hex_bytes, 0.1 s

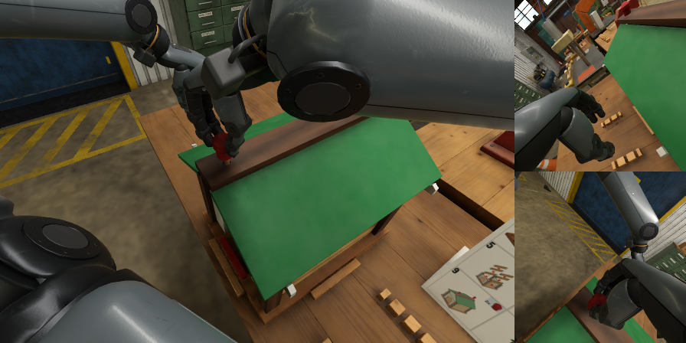R -47 222 250, -1 100 -1, -73 0 68, 20, tips 16 28 123, 25 64 124, 6 65 124, -14 58 121. L -128 316 486, 0 100 0, -80 0 -59, 46, tips 17 -16 124, 26 -78 125, 6 -78 125, -15 -78 121. Base. Head 29 49. Camera 630, 0 75 66, 100 0 0

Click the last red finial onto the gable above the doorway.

8037FD81880080E800F2B800800800800800800800800800800800800800800800800800800855800800800800800800800800800800800800800800800800800
